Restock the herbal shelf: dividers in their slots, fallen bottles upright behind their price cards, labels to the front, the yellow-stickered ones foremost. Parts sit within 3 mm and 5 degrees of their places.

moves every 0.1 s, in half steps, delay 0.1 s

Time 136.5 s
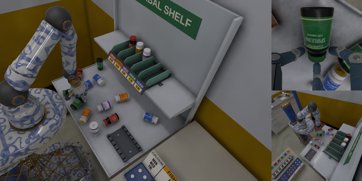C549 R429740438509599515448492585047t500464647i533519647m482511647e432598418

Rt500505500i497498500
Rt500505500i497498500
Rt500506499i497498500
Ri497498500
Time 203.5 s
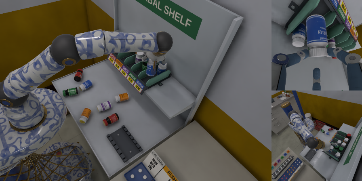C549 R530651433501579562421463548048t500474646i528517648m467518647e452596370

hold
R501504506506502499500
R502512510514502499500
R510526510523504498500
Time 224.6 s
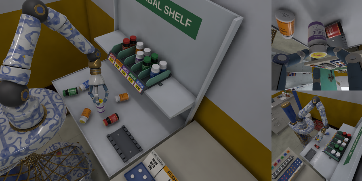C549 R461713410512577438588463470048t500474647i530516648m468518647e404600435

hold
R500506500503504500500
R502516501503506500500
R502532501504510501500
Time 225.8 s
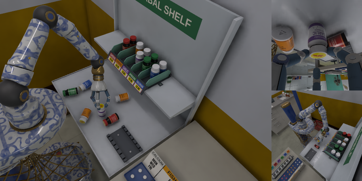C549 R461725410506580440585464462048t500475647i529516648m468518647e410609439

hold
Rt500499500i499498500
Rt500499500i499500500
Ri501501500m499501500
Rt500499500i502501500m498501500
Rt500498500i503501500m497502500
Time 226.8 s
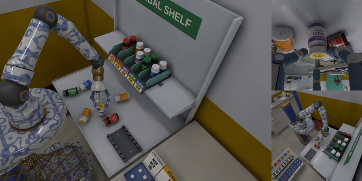C549 R461725410506580440585464462058t500468647i532518648m465520647e410609439

R502496501i500500499m502499500
R501486506500502500500m503498500
R500478510502504501500i500500499m503498500
R501476514507512504500
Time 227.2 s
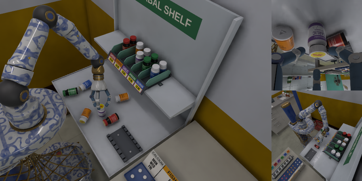C549 R461723411506580440585464461060t500463647i533519647m465520647e410608439

R503480518516522503500
R504488521526536503500
R505496525534550502500m501500500
R504498527541558497500
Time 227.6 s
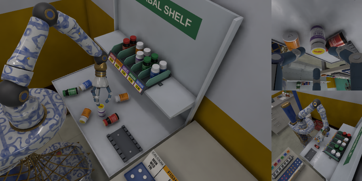C549 R461720415495586450577472443059t500463647i532519646m467519646e415602433

R503498528543562494500
R503498528544564490500
R508504528544566484500
R513512526541566479500
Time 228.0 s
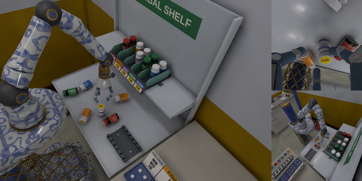C549 R462720422485598485542492409058t500463647i532519646m468519646e423594422

R519522521537564476500
R525530513530556476500
R527532504522544479500
R518526500514530483500
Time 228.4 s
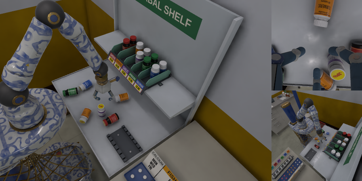C549 R466725428502599515497515401058t500463647i532519646m468519646e430590409

R513512497508516491500
R507500498504506495500
R502500501501502498500
hold
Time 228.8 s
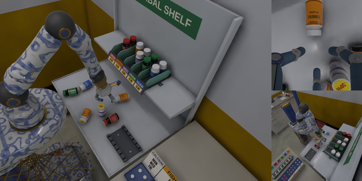C549 R469728428513597521484523404058t500463647i532519646m468519646e442591395

hold
R502510501498500506500
R511516509497498510500e462518593
R522522523496496515500e466538604
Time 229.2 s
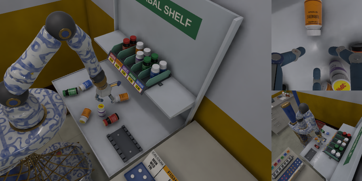C549 R470730428511597520483522404058t500463647i532519646m468519646e440592399

R527532524492496519500
R529538521492496519500
R529538521494496513500
R524530515496498507500
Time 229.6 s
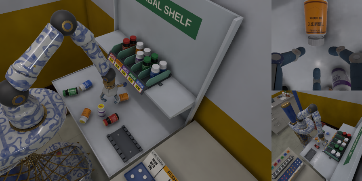C549 R475736433498599516484515403058t500463647i532519646m468519646e437603418

R515518510
R508508506
hold
hold
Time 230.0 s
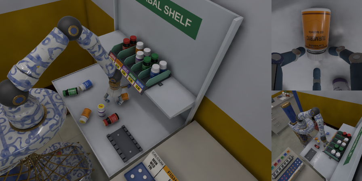C549 R479741435494599514484513402058t500463647i532519646m468519646e439610422

hold
Rt500503500i498499500
hold
Rt500503500
Rt500503500i498499501
Rt500503500
Rt500503500
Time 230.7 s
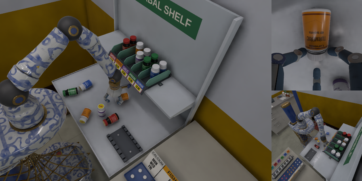C549 R479741435494599514484513402054t500468647i530517647m468519646e439610422

Rt500504500i497499500
Rt500504500i497498500
hold
Rt500504499i497498499
Rt500505499
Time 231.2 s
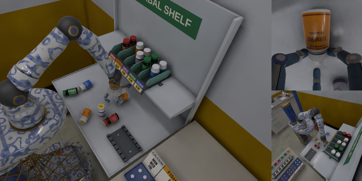C549 R479741435494599514484513402049t500472647i528516647m468519646e439610422

Rt500505499i497497499
R500498497
R494490495t500504499i498496499
R486482491500498500500t500503499i498495499
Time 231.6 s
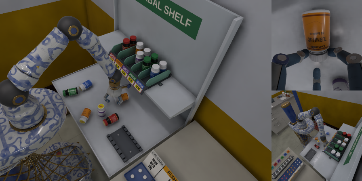C549 R478740435494599514484513402048t500474647i528517647m468519646e439609422

R473480488496486505500
R463480488492472509500
R454478490487454513500
R447474493482440516500
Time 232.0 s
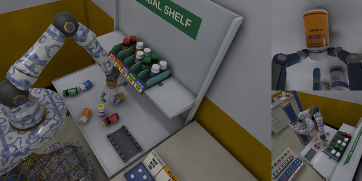C549 R472736432488599509499509400048t500474647i529516647m468519646e436606422

R449468499477430515500
R458462504476426511500
R470452509476424507500
R479442514478424505500
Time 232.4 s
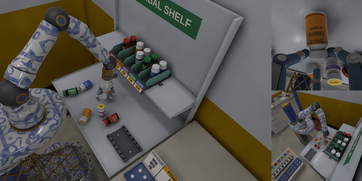C549 R461728432480597484550496413048t500474647i529516647m468519646e427604428

R490430518480424502500
R501424521483426499500
R509416523485430496500
R514412524488432493500
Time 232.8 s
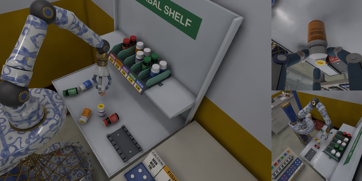C549 R461712435495593463588487455048t500474647i529516647m468519646e414599431

R515412525491432492500
R517410524491434492500
R518408525494434492500
R518406528494436492500
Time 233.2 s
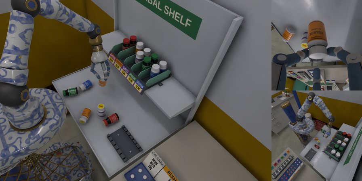C549 R465692441521590461598480506048t500474647i529516647m468519646e403589425

R521408528496436492500
R523408529498436490500
R524412530499434492500
R529418531499434492500
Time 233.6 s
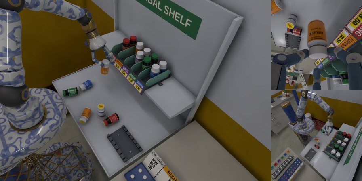C549 R471672448542587475581475552048t500474647i529516647m468519646e397578412

R536424535502432491500
R541432536502432491500
R548444539504432493500
R557456544505430494500
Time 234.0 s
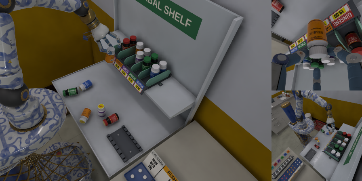C549 R479656456553585502543471586048t500474647i529516647m468519646e397572399

R564470545507432495500
R567480547507436495500
R562490541507448495500
R553500533505462497500
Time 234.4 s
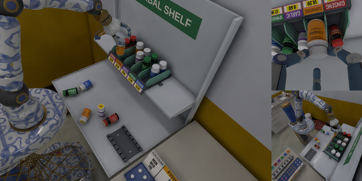C549 R493650467548582530496468595048t500474647i529516647m468519646e405572396

R538508523504480498500
R524512517504492501500
R511508509
R503504503
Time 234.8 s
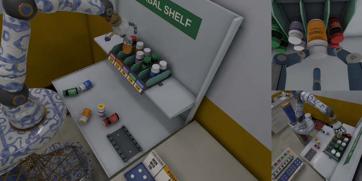C549 R501651472544581538483466592048t500474647i529516647m468519646e414575397

hold
hold
R505510504500504497500
R511522509502506494500
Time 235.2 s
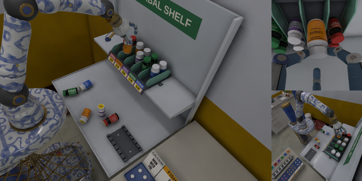C549 R501652472545581539483465592048t500474647i529516647m468519646e414575398

R517540517504510493500
R523552516504512493500
R520552516504510493500
R515544513502508494500
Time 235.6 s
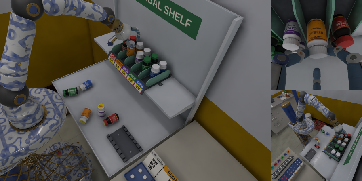C549 R506661476551577537488464593048t500474647i529516647m468519646e416579404

R508530506503504497500
R503518503
R501508498
hold
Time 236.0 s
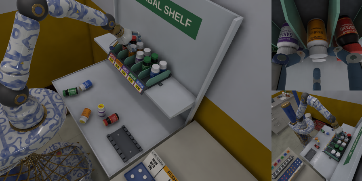C549 R507667477554576537489463592048t500474647i529516647m468519646e417582408

hold
Rt500499500i497499500
Rt500499500i499500500
Ri501500500
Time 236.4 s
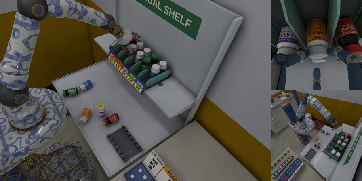C549 R507667477554576537489463592049t500473647i529517648m468519646e417582408

Rt500499500i502500500m499501500
Rt500499500i502500500m498501500
Rt500498500i503501500m497502500
Rt500493500i504502500m495503500
R500500500t500491500i502502499m497502500
Rt500494500i500501499m499500500
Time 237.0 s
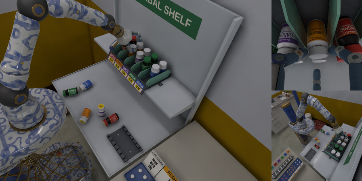C549 R507667477554576537489463592059t500467647i533518648m464521646e417582408

R498496499i499500499m502499500
R495486496m503498500
R488480493499504502500m504498500
R477482481496512502500m503498500
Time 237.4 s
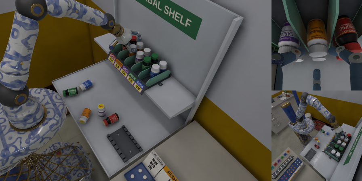C549 R507665476554576536490463592060t500463647i532518646m466520646e417581408

R463492467495524503500
R448508450494538508500e424492523
R440522438492548509500
R436532432490554510500
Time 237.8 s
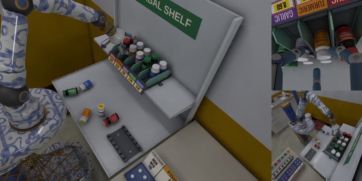C549 R497665467557579521512466593058t500463647i532518646m468519646e405579410

R436538430491556511500
R437544428493558512500
R439550429494560513500
R441554433496560515500
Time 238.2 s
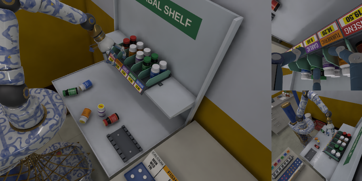C549 R483674451553585494552473581058t500463647i532518646m468519646e391580416

R442556432497560516500
R442558432499560517500
R442558432500560516500e497520526
R440558431503562515500
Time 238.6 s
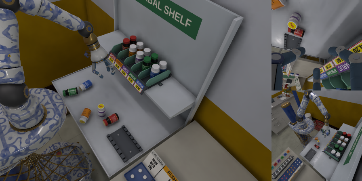C549 R469687436536590473585481550058t500463647i532518646m468519646e388583421

R441558433506560515500
R444558433506558515500
R445558434507560514500
R447560436508562512500
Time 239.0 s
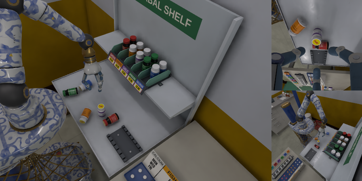C549 R455700421512593466599490505058t500463647i532518646m468519646e390586424

R453564438511562512500
R459570440512564510500
R466570447514562509500
R475564458513554506500
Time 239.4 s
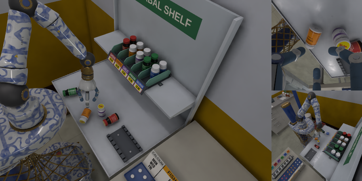C549 R444715407490596474591498458058t500463647i532518646m468519646e400589426

R483554468510544503500
R489536478507530504500e549518496
R495520488506516502500e528510497
R498508496503506500500e513504497
